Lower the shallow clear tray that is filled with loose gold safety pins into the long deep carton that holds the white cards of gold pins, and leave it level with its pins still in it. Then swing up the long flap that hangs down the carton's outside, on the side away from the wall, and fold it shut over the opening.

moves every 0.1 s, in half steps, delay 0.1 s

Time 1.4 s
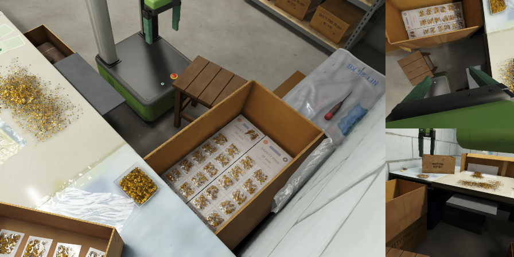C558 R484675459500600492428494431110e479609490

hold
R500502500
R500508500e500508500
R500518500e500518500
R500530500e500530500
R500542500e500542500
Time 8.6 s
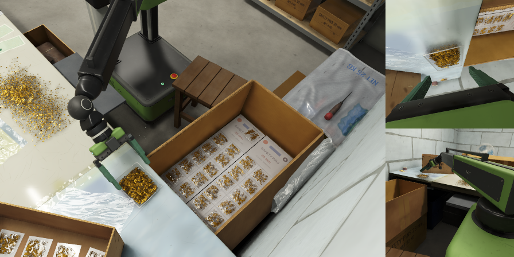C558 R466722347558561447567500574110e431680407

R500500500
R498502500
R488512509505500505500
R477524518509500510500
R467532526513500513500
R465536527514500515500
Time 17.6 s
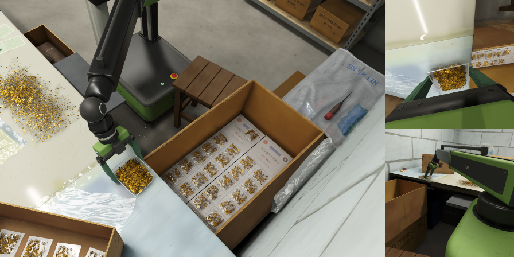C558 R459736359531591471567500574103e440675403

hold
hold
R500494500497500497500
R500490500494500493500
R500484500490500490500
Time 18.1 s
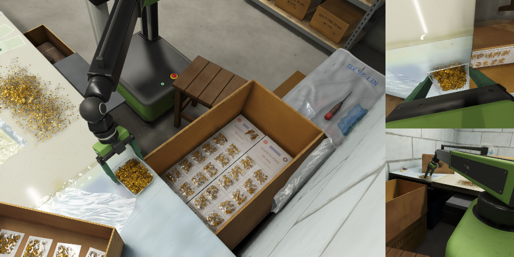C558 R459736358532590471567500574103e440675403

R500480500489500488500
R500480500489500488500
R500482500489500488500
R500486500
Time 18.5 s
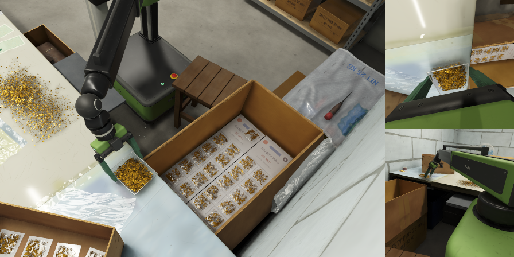C558 R458733359537587466567500574103e437675406

hold
hold
hold
hold
R512500499
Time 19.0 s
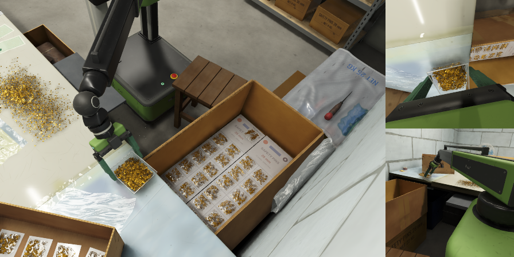C558 R459732359539585464567500574103e435675408

R526500498
R551502497502502501500
R571502496502504501500
R597502494502506501500
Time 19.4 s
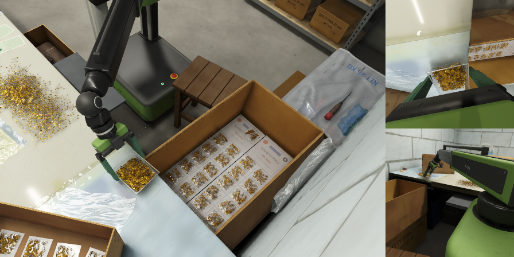C558 R461732358539585464567500574103e438675407

R616502494502506501500
R631502497502506501500
R635502500502508501500
R638502503502508501500
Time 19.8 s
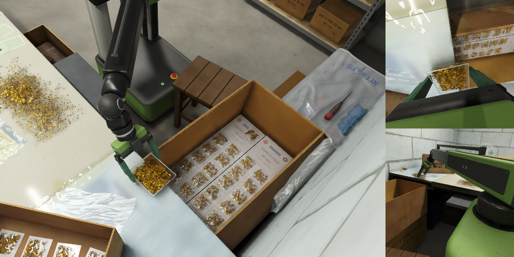C558 R477733357537586464570500572104e453675406

R639500505500508502500
R639502507500508502500
R638502511502508501500
R639504513504508501500
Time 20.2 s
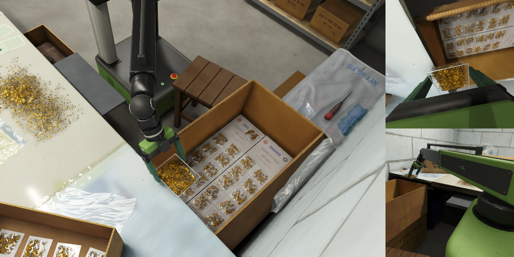C558 R498733358534587463573501568104e473675407

R637506518505508503500
R636508522507506504500
R635508524507506504500
R623508525507506504500
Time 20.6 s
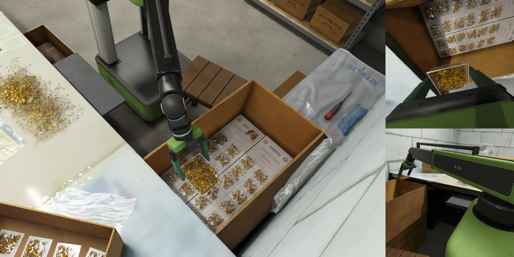C558 R519734360531588464576500565104e494675409

R606506523505506503500
R583504520505504503500
R559502515502504501500
R537502510502502501500
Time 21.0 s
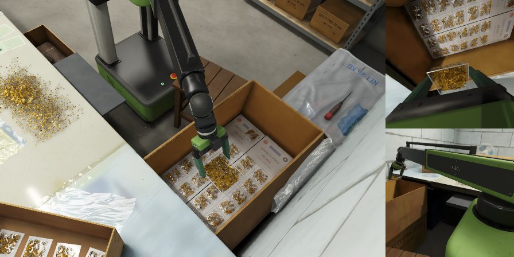C558 R536736363527590466578500562104e511675410

hold
R507500503
hold
hold
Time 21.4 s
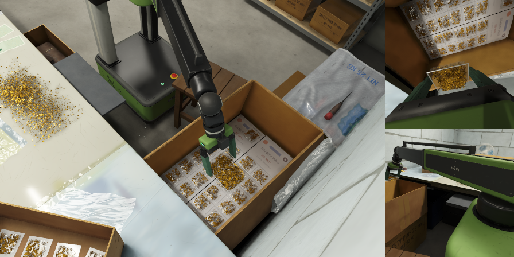C558 R540736365526591467579500562103e516675411

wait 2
R500504500
R500512500e502512501
R500524500e502524501
R500536500e502536501
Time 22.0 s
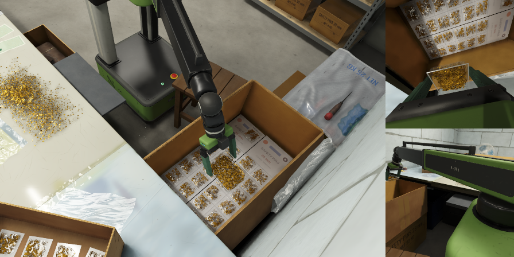C558 R541736365526591467579500562103e516676411

R500548500e502548500
R500560500e503556497
R500572500e507562494
R500576500e507564494
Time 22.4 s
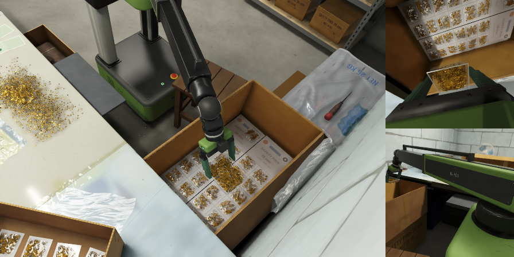C558 R541743365526591467579500562103e516682411

R500576500e507564494
R500576500e505564497
R500574500e504564499
R500572500e502564500
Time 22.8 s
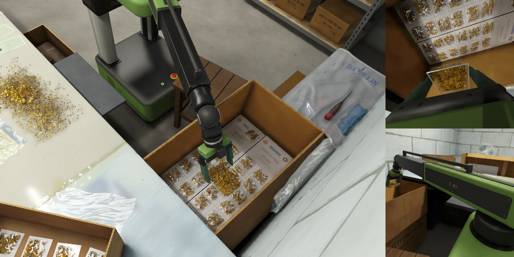C558 R541753365525591468579500562103e516692410

R500572500e502564501
R500572500e502564501
R500572500e502564500
R500572500e502564500
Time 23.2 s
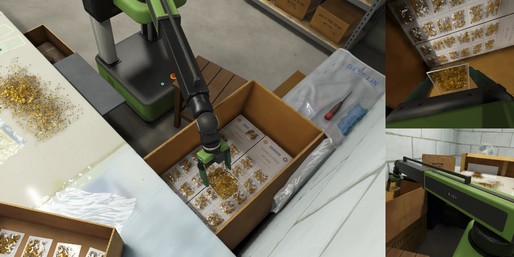C558 R541763365525591468579500562103e516702410

R500574500e504564499
R500574500e502564500
R500574500e502564500
R500572500e502564501
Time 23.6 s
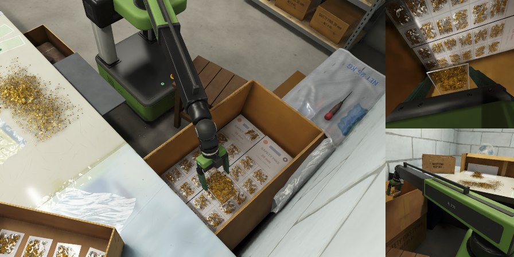C558 R541773365525591468579500562103e517712410

R500572500e502564501
R500572500e502564501
R500574500e502564500
R500574500e502564500
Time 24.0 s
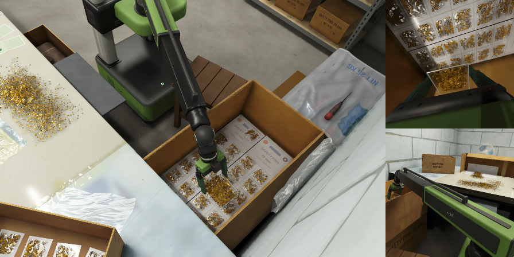C558 R541783365525591468579500562103e517722410

R500574500e502564500
R500572500e502564500
R500568500e499564504
R500560500e496564509
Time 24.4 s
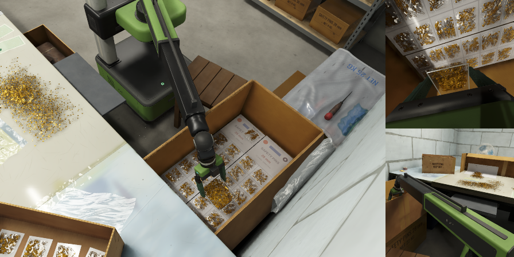C558 R541793365525591468579500562103e517732410

R500548500e496552509
R500532500e497536507
R500516500e500518502
hold
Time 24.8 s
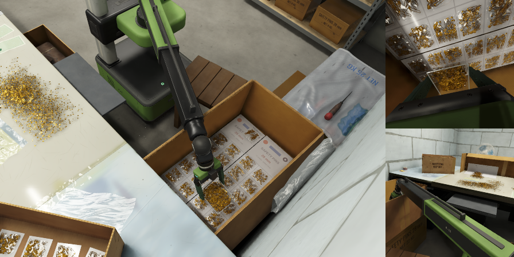C558 R541801365526591467579500562103e516741411

hold
hold
R484510518508502506500
R468520538518502514500
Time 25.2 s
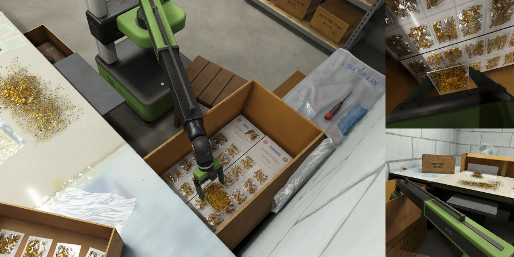C558 R541802365526591467579500562103e516741411

R452528560528502522500
R441530575533502527500
R438526580535500527500
R438520580535500527500
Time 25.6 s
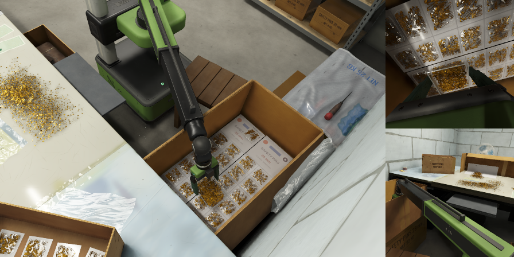C558 R534806373515597479579501561104e516741411

R444514570532500523500
R454508560527500520500
R465504545520500514500
R475502533513500511510
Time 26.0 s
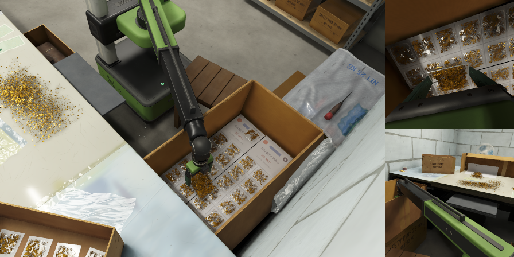C558 R526808384503600495579500561104e516741411

R484500520508500506500
hold
hold
hold
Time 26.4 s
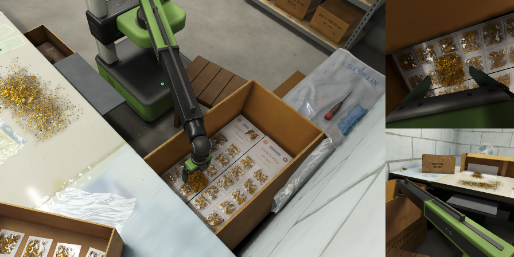C558 R523809387500600500579500561110e516741411

hold
hold
hold
hold
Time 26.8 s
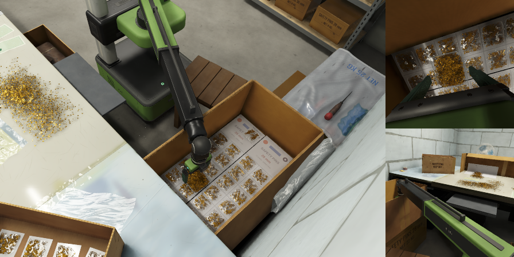C558 R523809387500600500579500561110e516741411

hold
R500492500e500492500
R500478500e500478500
R500460500e500462500
R500442500e500448500
R500426500e500440500
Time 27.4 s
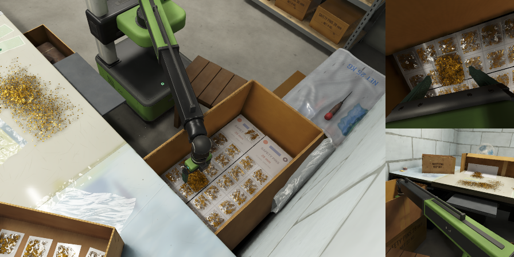C558 R523806387500600500579500561110e516739411

R500424500e500436500
R500422500e500436500
R500422500e500436500
R500424500e500436500
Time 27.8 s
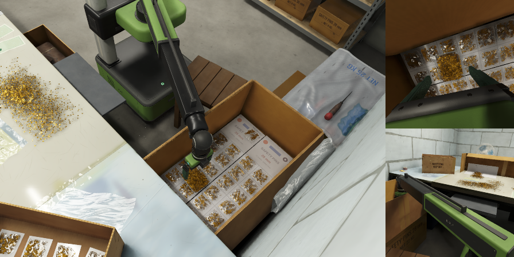C558 R523797387500600500579500561110e516730411

R500424500e500436500
R500422500e500436500
R500426500e500436500
R500436500e500436500
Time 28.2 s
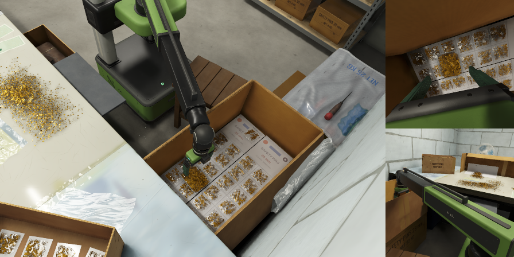C558 R523787387500600500579500561110e516720411

R500454500e500454500
hold
hold
hold
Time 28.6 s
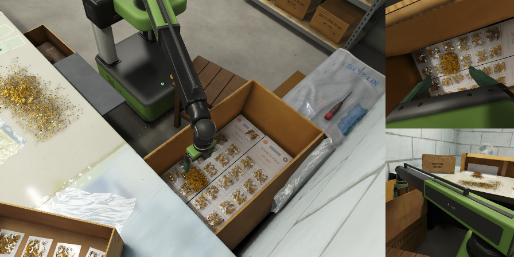C558 R523779387500600500579500561110e516712411

hold
R512500483492504494500
R525496466482508486500
R540490442469512472500
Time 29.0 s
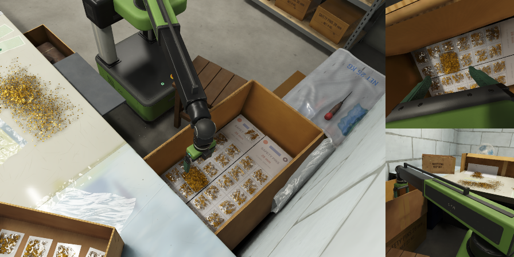C558 R524779386501600498580500560110e516711411

R548480425459516464500
R550468416453520457500
R549454417452522454500
R541440421451524450500
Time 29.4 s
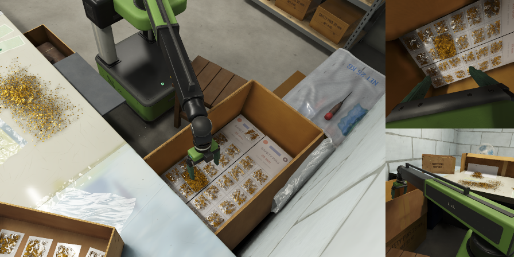C558 R531776376517596478584497554110e513711414

R531428429453524447500
R519416442454524445500
R508406455458524444500
R496396474462526441500
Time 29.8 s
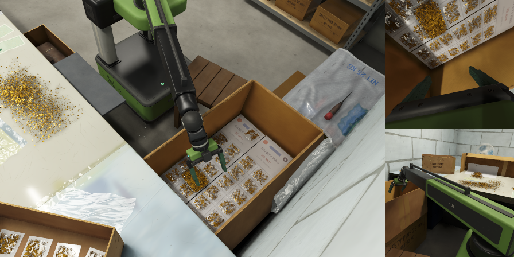C558 R536766365537581454588486545110e506712419

R483392490468526440500
R468390514475526436500
R459392534483524434500
R450396559491522432500
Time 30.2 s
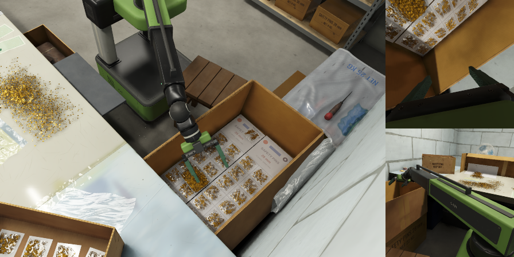C558 R534751364551558437586465537110e496712429

R447402580498518431500
R447410600506514429500
R448414613512508429500
R451418624516504428500
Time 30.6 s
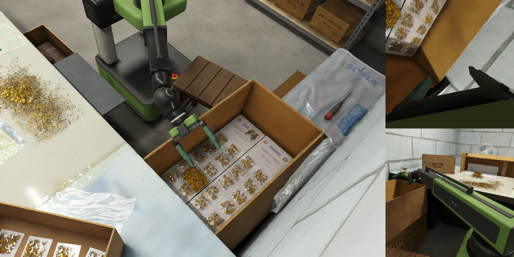C558 R526737376562538431572437530110e483712445

R454418632519500430500
R458420639523496431500
R463420642525492431500
R466420645525488433500
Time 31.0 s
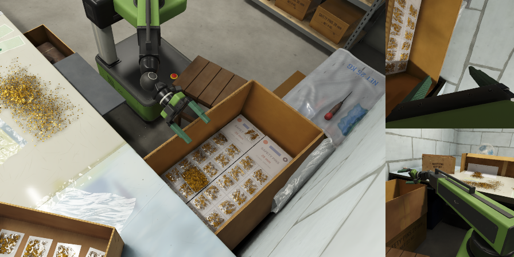C558 R519725395572520433544413521110e470712463

R468420645526486434500
R471426634523486441500
R476434616521486448500
R482446592517488459500
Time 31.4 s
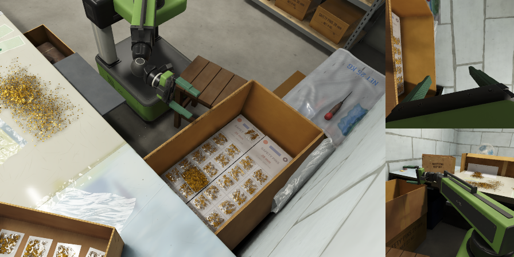C558 R514714416579504439513401510110e461712480

R487458569514488470500
R491474543508492482500
hold
hold
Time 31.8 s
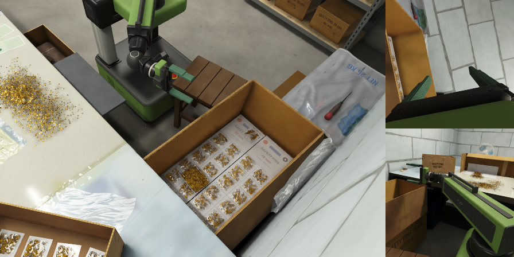C558 R512708426582495444497400503110e457712489

R501496504
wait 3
R500504500
R500510500e500510500
R500520500e500520500
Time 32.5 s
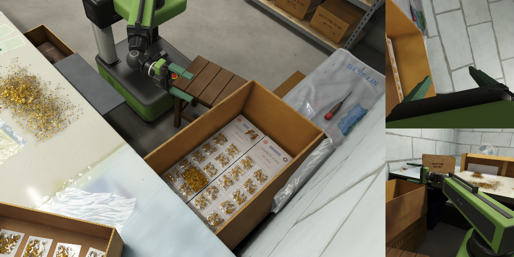C558 R512708427583494444495400503110e457712490

R500532500e500534500
R500544500e500544500
R500554500e500552500
R500564500e500558500
